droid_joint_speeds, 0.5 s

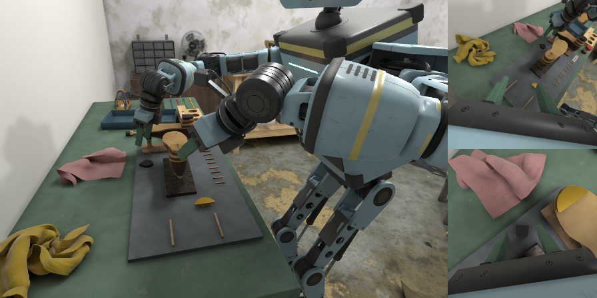R joints 102 25 -85 76 -115 84 76, 637 -172 111, 28 -12 -95, -41 -91 -1, 58. L joints 115 74 -87 115 -74 49 -17, 508 255 263, 42 -61 -67, -82 -57 0, 57. Torso joints 449. Base. Camera 574 749 501, -22 -87 -44, -97 24 1

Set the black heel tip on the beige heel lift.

[-0.11, -0.20, 0.04, -0.40, 0.05, 0.01, 0.28, 0.48, 0.00, 0.00, 0.00, 0.00, 0.00, 0.00, 0.00, 0.48, 0.000, 0.000, 0.000, 0.000]
